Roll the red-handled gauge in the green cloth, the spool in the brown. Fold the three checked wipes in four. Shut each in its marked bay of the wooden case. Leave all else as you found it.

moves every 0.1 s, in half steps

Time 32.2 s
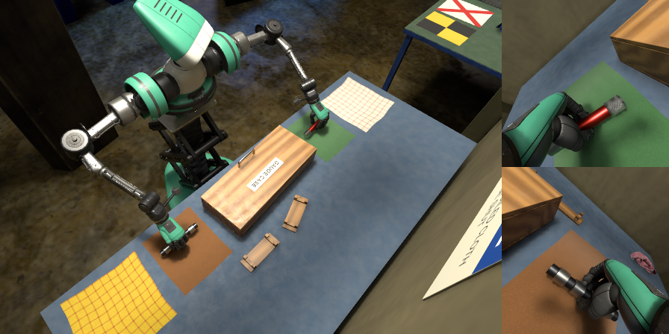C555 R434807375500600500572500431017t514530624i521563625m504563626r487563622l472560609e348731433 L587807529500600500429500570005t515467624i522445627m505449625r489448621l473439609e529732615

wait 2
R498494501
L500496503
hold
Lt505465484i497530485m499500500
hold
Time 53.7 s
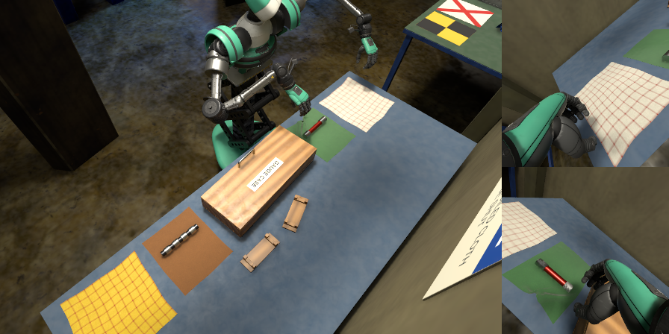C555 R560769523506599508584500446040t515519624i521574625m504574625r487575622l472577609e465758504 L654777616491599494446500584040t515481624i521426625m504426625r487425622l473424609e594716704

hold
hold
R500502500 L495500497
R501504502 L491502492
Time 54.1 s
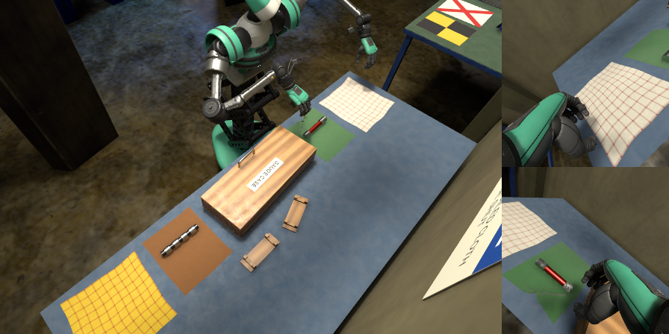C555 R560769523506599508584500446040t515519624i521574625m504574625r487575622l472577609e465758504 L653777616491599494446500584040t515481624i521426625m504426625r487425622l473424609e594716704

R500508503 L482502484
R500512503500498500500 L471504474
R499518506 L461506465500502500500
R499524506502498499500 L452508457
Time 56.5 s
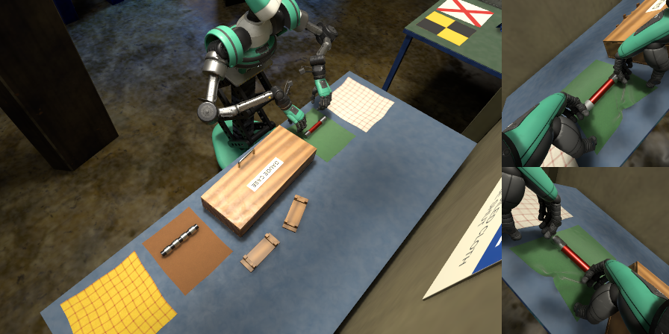C555 R561804528505599511588501452040t515519624i521574625m504574625r487575622l472577609e456769511 L589798556489599495451499587040t515481624i521426625m504426625r487425622l473424609e610764660

R501522502 L495558497
R500516500 L498546501
R500510500 L500530500
R500506500 L500518500
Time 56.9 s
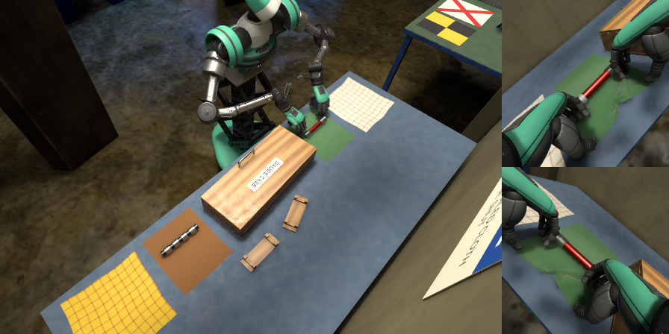C555 R561807528505599511588501452040t515519624i521574625m504574625r487575622l472577609e455770512 L588806556489599495452499587040t515481624i521426625m504426625r487425622l473424609e608768661

L500510500
hold
hold
hold
R500502500 L500500500
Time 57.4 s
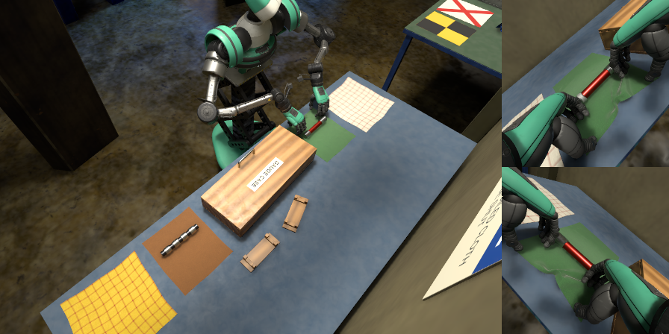C555 R561807528505599511588501452040t515519624i521574625m504574625r487575622l472577609e455770512 L588807556489599495452499587040t515481624i521426625m504426625r487425622l473424609e607768661

R502506499 L500506497
R503512500 L500512497
R504512499 L499512496
R503510500 L500512497m500500501
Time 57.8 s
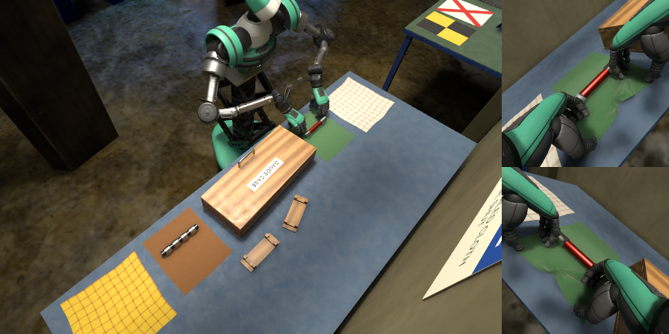C555 R562809527505599510587500452039t515519624i521574625m504573625r487575622l472577609e456771513 L589809555490599494451500587040t515481624i521426625m504427624r487425622l473424609e607769661

R501510502m500501500 L499510498
R501510502 L498508501t500497500i500501500r500504500l500504500
Rm500502501 Lt501493500i500503500m500499501r500505500l500505500
R500508500 L500506500t501489499i500505500m500500501
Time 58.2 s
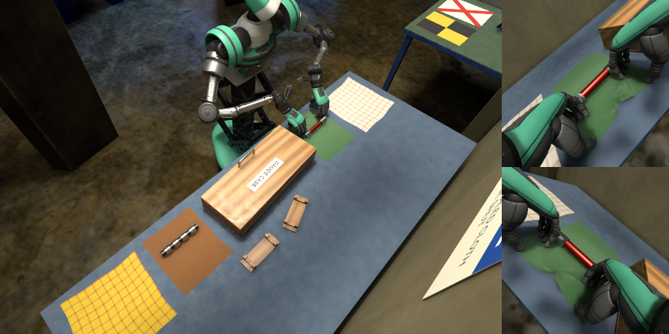C555 R562809527506599510587500451039t515519624i521574625m504573624r487575622l472577609e456771513 L589809555490599494451500587036t515479624i521428625m504427624r487429622l473427609e607769661

Rm500503502 Lt501491499m500501501r500503500l500503500
R500506500 Lt500495500m500502501r500503500l500503500
Rm500504502 Li500502500m500502501r500504500l500504500
Lt499508501i500496500m500498501r500495500l500495500
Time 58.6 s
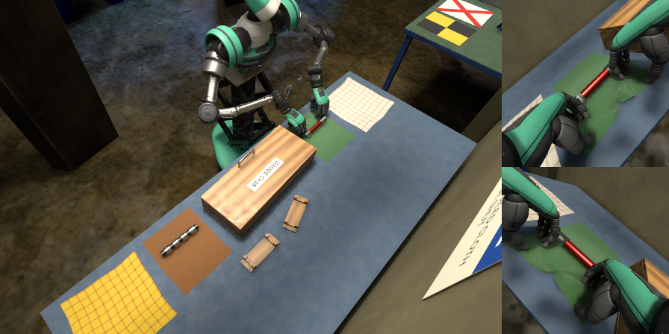C555 R562809527506599510587500452039t515519624i521574625m504572624r487575622l472577609e456771513 L589808555490599494452500587027t516472624i521432625m504428624r487433622l473431609e607769661

Rm500505502 Lt499509500i500494500m500497501r500492500l500493500
Lt500508500m500496501
Rm500506503 Lt500506500m500496502
Rt500500501 Lt500503501m500496502
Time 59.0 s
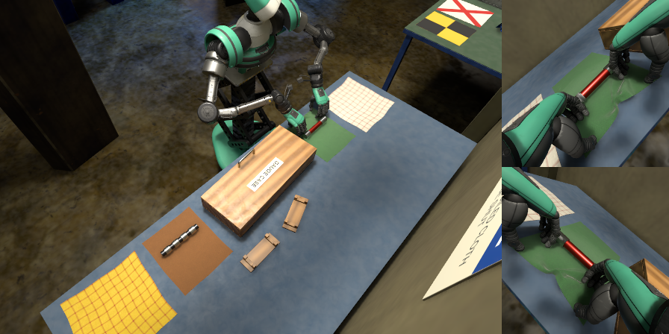C555 R562809527506599510587500451039t515519624i521574625m504573625r487575622l472577609e456771513 L589809555490599494451500587039t515481624i521425625m504427624r487425622l473424609e607769661

hold
Rm500507502 Lm500496502
Rt500500499m500507502 Lt500499500m500495502
R500508500500500500500 Lm500495503
R500508500499500498500m500508502 L500506500500500500500
R500506500497500500500 L500506500500500497500
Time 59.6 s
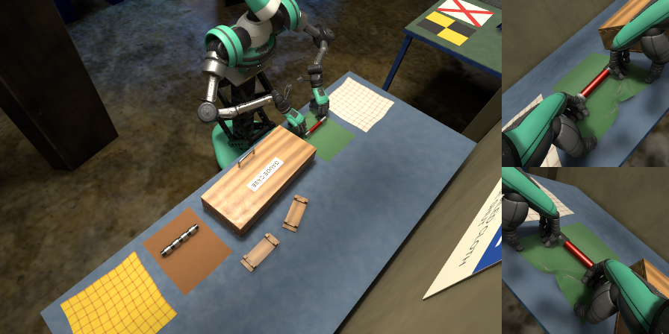C555 R562809527507599509587498451039t515519624i521574625m504573625r487575622l472577609e455771513 L589808555490599494451501587040t515481624i521425625m504427625r487425622l473424609e607769661

R501506502 Lm500494502
Rt500499501
R502508499500500500500
hold
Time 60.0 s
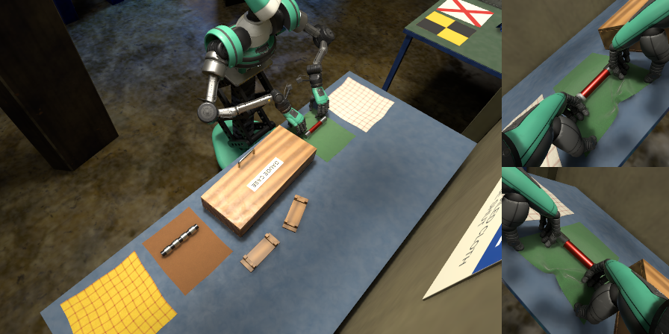C555 R562809528507599508587498451040t515519624i521574625m504575626r487575622l472577609e455771513 L589808555492599494451501587040t515481624i521425625m504427625r487425622l473424609e607769661

R500508500m500506502 Lm500493502
hold
Lt500501500
hold
Rm500504501
R502508499t500505500i500495500m500495500r500495500l500496500 Lt500495500i500504500m500503501r500505500l500505500
R503508497m500494499 L502506496m500505500
R506508498i500495500m500494499r500495500l500495500 L502508493t500495500i500504500r500505500l500505500
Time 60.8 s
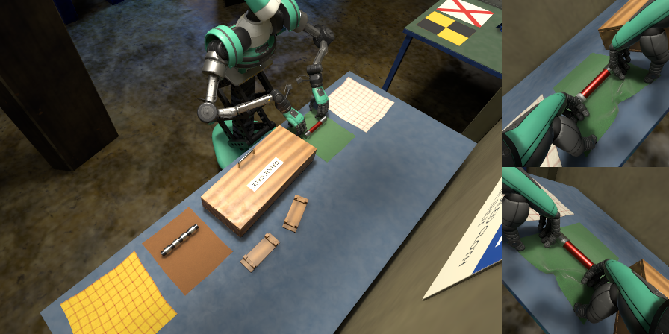C555 R562809527507599508587498451038t515519625i521571625m504574626r487571622l472574609e455771513 L589808555492599494451501587035t515478624i521428625m504428625r487428622l473427609e607769661

R506508498t500502499i500495500m500493499r500495500l500495500 L502508493t500495500i500504500m500505500r500505500l500505500
R506508495i500495500m500495500r500495500l500495500 L502506496i500504500m500505500r500505500l500505500
R508506494i500495500m500495500r500495500l500495500 L503506495500500500500i500504500r500505500l500505500
R508506494t501502500i500495500m500495500r500495500l500495500 L503508495t500499499i500504500m500505500r500505500l500505500
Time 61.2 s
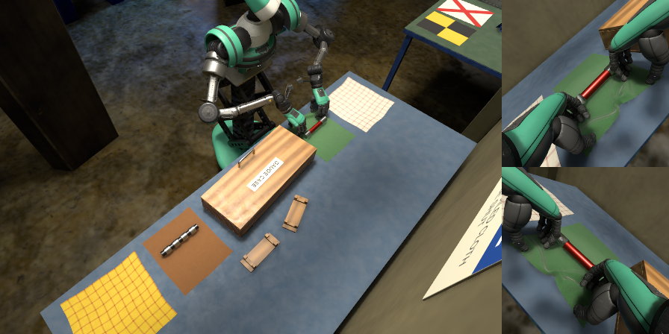C555 R563809527506599508587498451034t514517624i521565625m504566625r487566622l472568609e457772513 L589808554492599494451501587028t515476625i521433625m504433625r487434622l473433609e607769660

R506506495i500495500m500495500r500495500l500495500 L503508495i500504500m500505500r500505500l500504500
R506506495497500500500i500495500m500496500r500495500l500494500 L503506495i500504500m500505500r500505500l500504500
R506506495i500495500m500495500r500495500l500494500 L503506495i500504500m500505500r500505500l499504500
R506506495i500495500m500495500r500495500l500494500 L503506495500500500500t500499500i500504500m500505500r500505500l499504500
